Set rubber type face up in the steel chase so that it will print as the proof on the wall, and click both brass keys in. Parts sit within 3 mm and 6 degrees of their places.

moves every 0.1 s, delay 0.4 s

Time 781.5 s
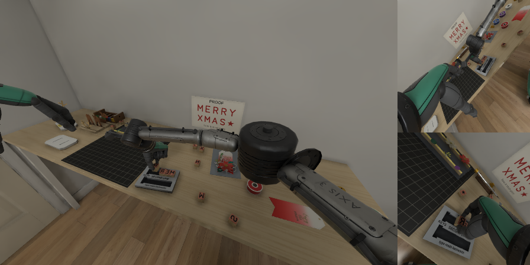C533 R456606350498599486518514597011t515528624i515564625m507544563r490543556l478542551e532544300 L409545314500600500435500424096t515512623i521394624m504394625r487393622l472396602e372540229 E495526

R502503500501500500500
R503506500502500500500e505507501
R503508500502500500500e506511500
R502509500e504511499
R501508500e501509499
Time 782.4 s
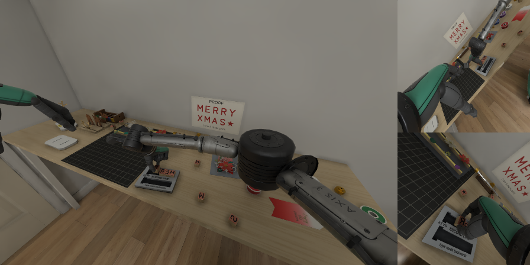C533 R456610350498599489519511598011t515528624i515564625m507544563r490543556l478542551e533549300 L409545314500600500435500424096t515512623i521394624m504394625r487393622l472396602e372540229 E495526

R500501499507500499500
R501502498508500498500
R501503498508500499500e503506500
R502504498505500499500
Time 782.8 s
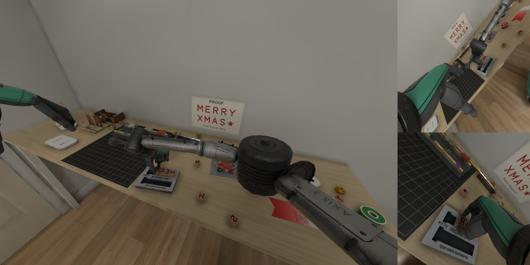C533 R457612351498599489519511598011t515528624i515564625m507544563r490543556l478542551e533552300 L409545314500600500435500424096t515512623i521394624m504394625r487393622l472396602e372540229 E495526

R503503499e503509499
R502502500
hold
hold
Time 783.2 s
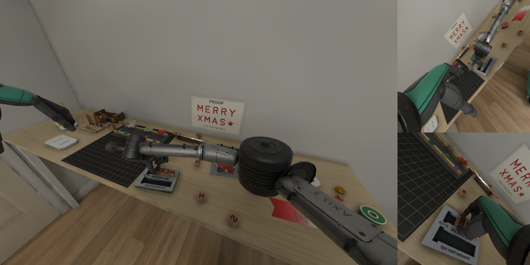C533 R457613350499600499519501598011t515527624i515564625m507544563r490543556l478542551e534553300 L409545314500600500435500424096t515512623i521394624m504394625r487393622l472396602e372540229 E495526

Rt500509498i501493498
Rt500503499i500498499
Rt500499500i500501500
Rt500499500i500501500
Rt500499500i500502500
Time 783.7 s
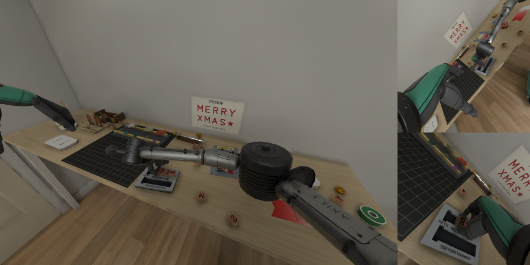C533 R457614350500600501519499598011t515527624i515563625m507544563r490543556l478542551e535555300 L409545314500600500435500424096t515512623i521394624m504394625r487393622l472396602e372540229 E495526

Rt500498500i500503500
Rt500498500
Rt500498500
R500499499t500499500i500502500m500499503r500498502l500499502
R500492499t500501500m500500506r500499504l500499503
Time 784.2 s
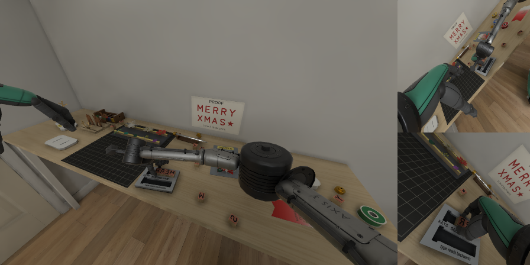C533 R457614350500600501519499598015t515525624i515565625m507544563r490543556l478542551e535555300 L409545314500600500435500424096t515512623i521394624m504394625r487393622l472396602e372540229 E495526

R502484499t500498500i500504500m499500506r500497505l501498505
R513483498m499500506r500499506l500499503
R526486496500498500500m500500502
R542490493500496500500i500501500m500500502r500500504l501498503
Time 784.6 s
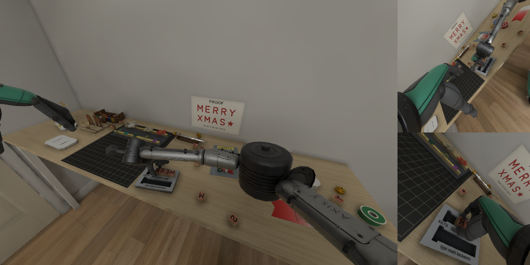C533 R457614350500600501519499598018t515523624i515568625m507544565r490542557l478542552e535555300 L409545314500600500435500424096t515512623i521394624m504394625r487393622l472396602e372540229 E495526

R553492491500495500500m500500502l501499503e561495507
R560494490500494500500m500500503r500500502l501499503e567494502
R562495489499493500500e569494495
R563496488499493500500m500500502r500500501e567495488
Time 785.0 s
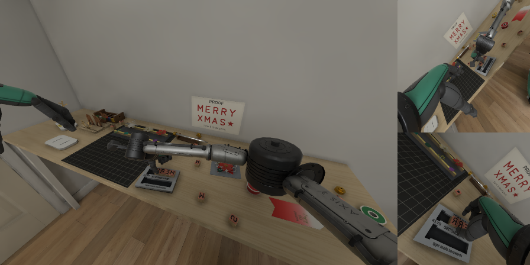C533 R462608349500600501518499598021t515522624i515572625m506544571r490540563l478540556e541553302 L409545314500600500435500424096t515512623i521394624m504394625r487393622l472396602e372540229 E495526

R563497488499493499500e567495481
R563498488499493499500e565495474
R563498489499493500500e564494467
R563499489499493500500e561493461
